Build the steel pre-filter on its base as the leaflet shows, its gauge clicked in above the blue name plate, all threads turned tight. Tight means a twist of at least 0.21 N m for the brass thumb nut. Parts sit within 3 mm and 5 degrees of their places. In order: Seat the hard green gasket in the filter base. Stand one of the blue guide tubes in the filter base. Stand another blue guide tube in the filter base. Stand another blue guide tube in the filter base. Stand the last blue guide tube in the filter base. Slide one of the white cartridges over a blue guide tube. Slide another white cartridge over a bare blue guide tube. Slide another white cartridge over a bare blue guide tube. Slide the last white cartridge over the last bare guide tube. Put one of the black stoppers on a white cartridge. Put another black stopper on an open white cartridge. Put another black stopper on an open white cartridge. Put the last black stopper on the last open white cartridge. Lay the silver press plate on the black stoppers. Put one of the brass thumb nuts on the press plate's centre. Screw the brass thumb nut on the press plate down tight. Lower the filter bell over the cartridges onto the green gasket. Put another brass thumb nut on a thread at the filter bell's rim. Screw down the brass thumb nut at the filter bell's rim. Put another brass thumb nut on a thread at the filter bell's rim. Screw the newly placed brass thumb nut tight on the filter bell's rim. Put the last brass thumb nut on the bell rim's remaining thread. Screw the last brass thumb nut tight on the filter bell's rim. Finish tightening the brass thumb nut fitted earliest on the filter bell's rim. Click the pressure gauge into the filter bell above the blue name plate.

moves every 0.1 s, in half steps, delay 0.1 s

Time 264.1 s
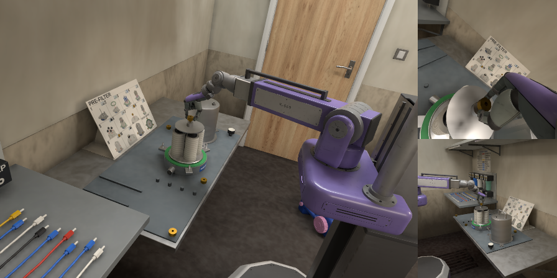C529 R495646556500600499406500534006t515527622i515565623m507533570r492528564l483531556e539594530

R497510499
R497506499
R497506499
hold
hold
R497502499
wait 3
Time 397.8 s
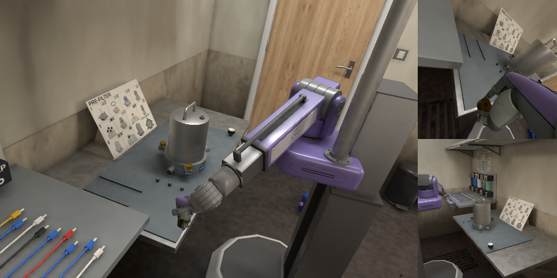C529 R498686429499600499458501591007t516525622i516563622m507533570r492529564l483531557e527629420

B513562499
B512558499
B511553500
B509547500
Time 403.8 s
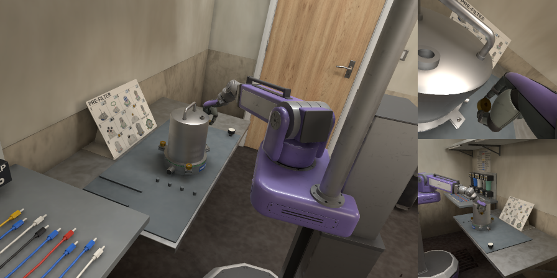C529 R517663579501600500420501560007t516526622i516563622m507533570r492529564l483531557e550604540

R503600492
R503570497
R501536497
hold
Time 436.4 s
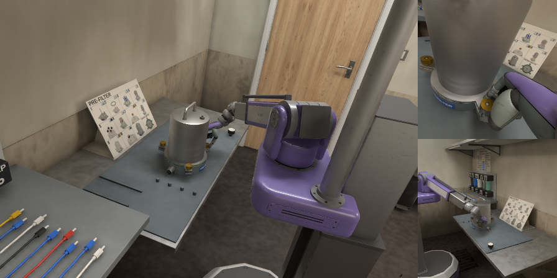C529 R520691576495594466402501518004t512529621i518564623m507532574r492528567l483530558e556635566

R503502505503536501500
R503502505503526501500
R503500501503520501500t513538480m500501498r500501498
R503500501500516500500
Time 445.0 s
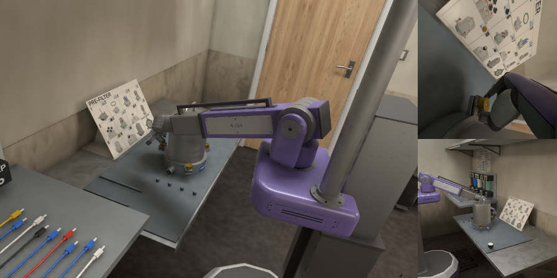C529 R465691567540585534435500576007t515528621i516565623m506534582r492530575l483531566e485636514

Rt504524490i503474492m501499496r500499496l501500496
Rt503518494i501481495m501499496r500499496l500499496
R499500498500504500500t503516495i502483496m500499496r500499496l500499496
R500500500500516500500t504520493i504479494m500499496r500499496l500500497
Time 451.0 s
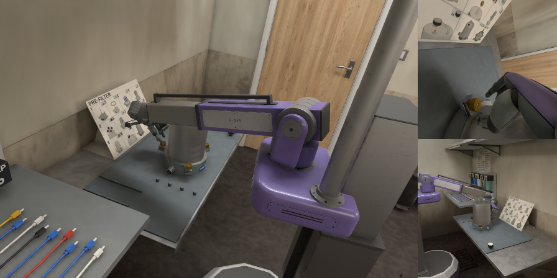C529 R464683567552585493513500599019t515521622i515574623m506536586r491531578l481532570e458630527

hold
hold
Rt500499500i500502500m500500501
Rt499492501i501510500m499506510
Rt499481502i502520499m498522528
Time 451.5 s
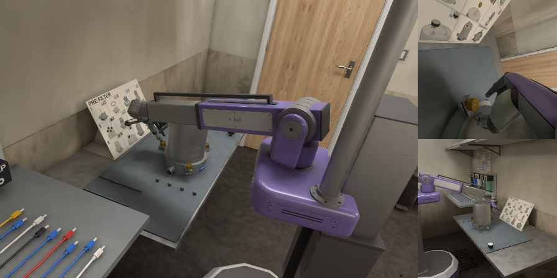C529 R464682567552585493513500599021t515520622i515575623m506536587r491531578l481532570e458630527

Rt500476501i505525497m498550535
Rt500477499i506520496m501559524
Ri506511497m502541509
Rm502524500
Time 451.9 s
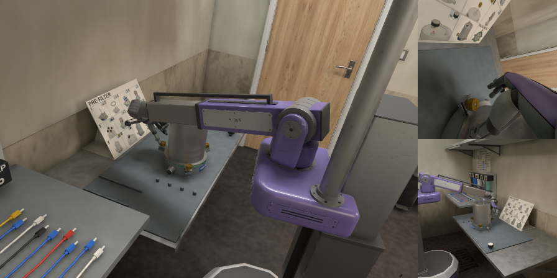C529 R464682567552585493513500599087t515494623i521601620m505590624r491531578l481532570e458630527

hold
Rm500502499
R506484508501502502500t500504500i500497502m500494500
R514458526502508504500t500508500i500494502m500490500
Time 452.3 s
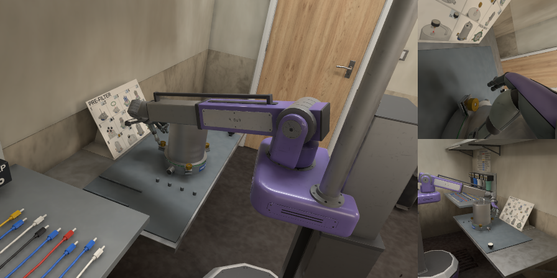C529 R464682568552585493513500599093t515490622i524604619m506603623r491531578l481532570e458630527

R531438554501516506500t500510500i500491503m500489500
R552434580502526510500t500510500i500491503m500489500
R572440595504530514500t500510500i500492502m500490500
R585450599506532517500t500511500i500491501m500495500
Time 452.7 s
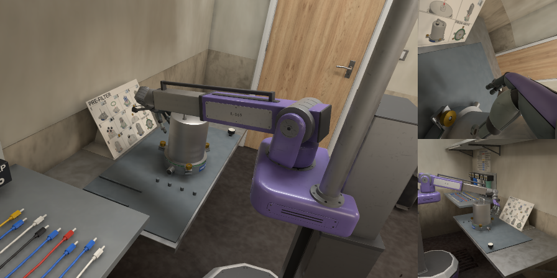C529 R471671580546588488526500597075t515501622i524593622m506589623r491531578l481532570e463620537

R598464598508532518500i500495501m500497500
R607476594510532517500t500501500i500495500
R612486585510530517500t500499500i500497500
R617496578510528517500t500501500m500499500
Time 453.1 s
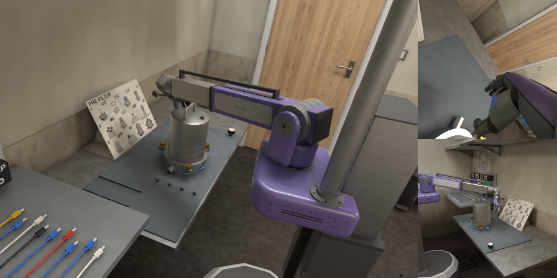C529 R490664599531593483547500589061t515509622i523586623m506585623r491531578l481532570e479611557

R621508572512526517500m500497499l501500500
R625516570514526516500t501511499i500494500m500493499r500499497l501500498
R622524565514524516500t500501500i500499500m500499500r500500499l501500500
R621532563513524514500i500501500m500502501
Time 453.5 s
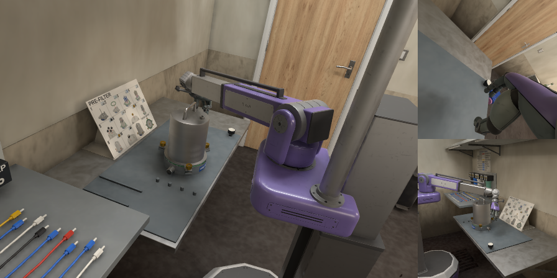C529 R513666614517598486562500578051t515515622i524582623m506580622r491531577l482532569e501610571

R620538564514522511500r500500501
R618544565514522511500m500502500
R613550565513522509500
R610556566513522509500
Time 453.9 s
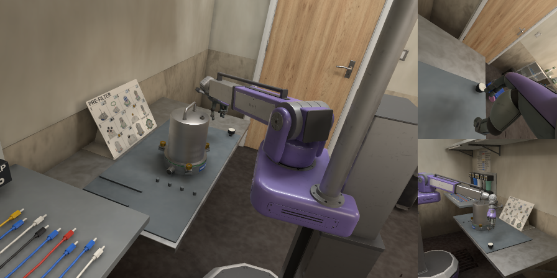C529 R536674627506599492574501568058t515511622i524584623m506584623r491531578l482532570e523616583

R602564568512522508500
R594574565510520507500
R566572549508516503500
R539564528
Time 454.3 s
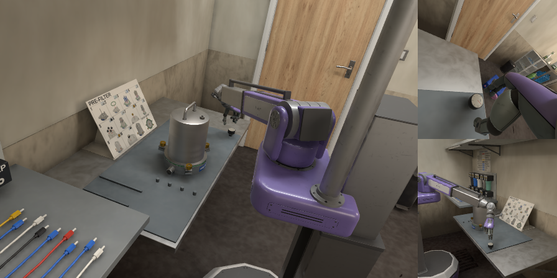C529 R555687641500600498583501556058t515511622i524584623m506584623r492531578l482532570e540626595

R516542510503504501500
R503522501
R499506498
hold
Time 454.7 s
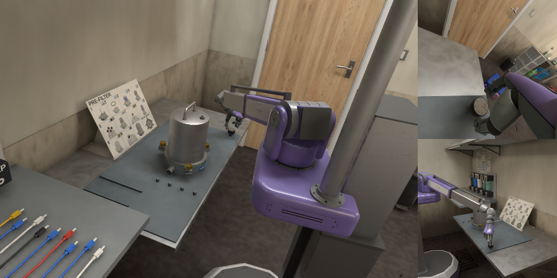C529 R558694644499600500584501554058t515511622i524584623m506584623r492531578l482532570e544635600

hold
R502516499
R502532499
R502538499
R501532497
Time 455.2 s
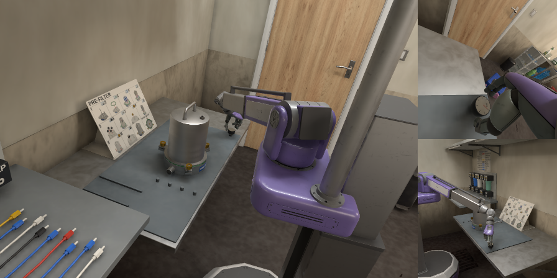C529 R558697644500600500584500554058t515511622i524584623m506584623r492531578l482532570e544637600

R501518497
hold
hold
Rt500505500i500497500m500496500
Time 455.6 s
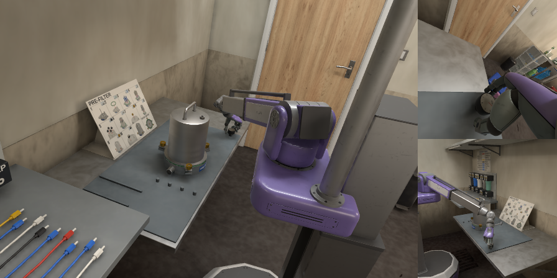C529 R558701644500600500584500554058t515511622i524584623m506584623r492531578l482532570e544641600

R502500499t500509500i500493500m500493500
Rt500511500i500490500m500490500
Rt500509500i500489500m500489500
Ri500489500m500489500
Rt500494499i500499500m500499500
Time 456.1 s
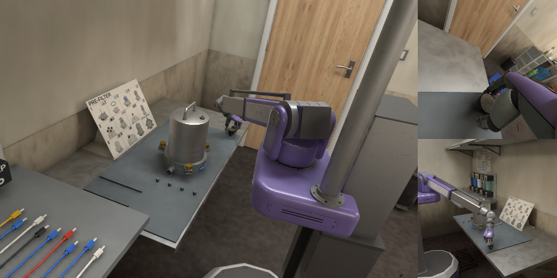C529 R559701644500600500584500554040t515520623i524575623m506575623r492531578l482532570e544641600

Rt501507497i499496499m500496498r500500497l500500499
Rt502520494i499491498m500491496r500499496l501499497
Rt502527492i498485497m499485495r500499496l502499496
Rt502524493r500499496l502500496
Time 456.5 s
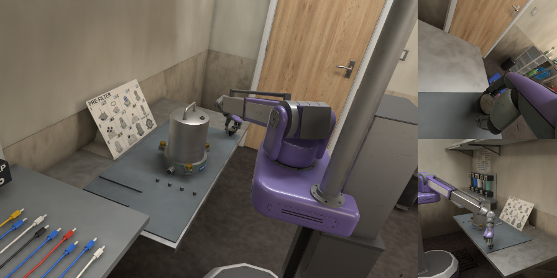C529 R559701644500600500584500554038t515520622i524572623m506573623r492531576l482532569e544641600

Rt502527491i498481496m499481494r500499496l502500496
Rm500482494r500499496l501499496
Rt502528491r500499496l501499496
Ri498483496r500499496l500499496
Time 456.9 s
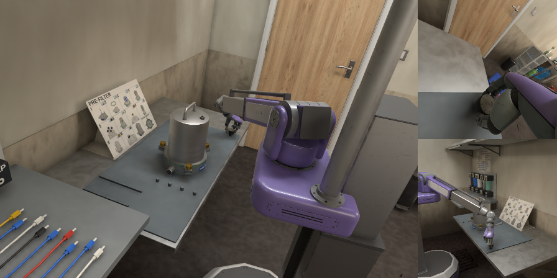C529 R559701644500600500584500554036t515520622i524570623m505571623r492529572l484531563e544641600

Rt502529490r500499496
Rr500499496l500500498
Rr500499496
hold
Rr500500497l500501499
hold
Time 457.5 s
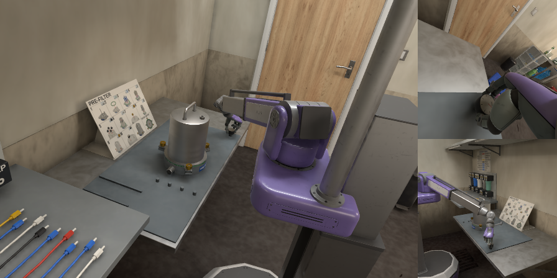C529 R559701644500600500584500554036t515520622i524570623m506571623r492528566l483530557e544641600

hold
hold
Rr500501498
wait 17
R500472496
R498440490
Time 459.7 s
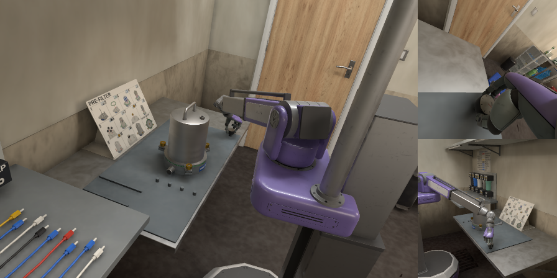C529 R559701644500600500584500554036t515520622i524570623m506571623r492529564l483531557e544641600

R486414469t502529490m500484495
R474410444
R462410423
R456416410
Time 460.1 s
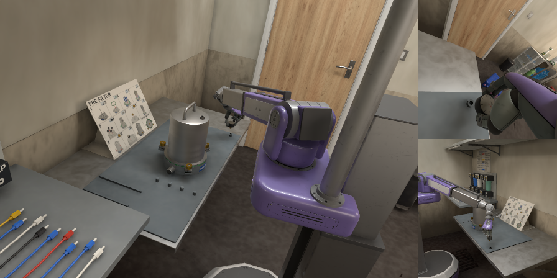C529 R555685636500600500584500554036t515520622i524570623m506571623r492529564l483531557e542628594

R453420403500502500500
R452424401
R452428401
R451426399
